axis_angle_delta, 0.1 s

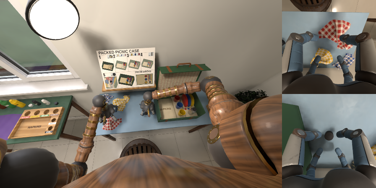R 478 -116 83, 0 0 -100, 72 69 0, 75, tips 0 -47 179, 47 0 179, 0 47 179, -47 0 179. L 431 226 179, 0 0 -100, -69 72 0, 99, tips 0 59 179, 60 0 178, 0 -60 178, -60 0 179. Base. Camera 105 -9 1007, 53 -7 -84, -13 -99 0

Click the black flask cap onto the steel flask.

right position: 0.0 0.0 -0.6; gripper: 6.6; thumb: 0.0 0.5 -0.1; index: -0.8 0.0 -0.2; middle: 0.0 -0.8 -0.2; ring: 0.7 0.0 -0.2
left position: 0.0 0.0 0.0; gripper: 10.0; thumb: 0.0 -0.1 0.0; index: 0.0 0.0 0.0; middle: 0.0 0.0 0.0; ring: 0.0 0.0 0.0
base: 0.0 0.0 0.0
